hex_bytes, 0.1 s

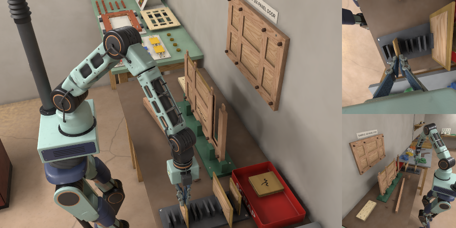R -2 1042 832, 0 100 -2, 96 1 27, 5. Base. Camera 1953, -3 62 79, 100 5 0

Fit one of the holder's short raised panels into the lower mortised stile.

7FF804782800800800FFF800800800
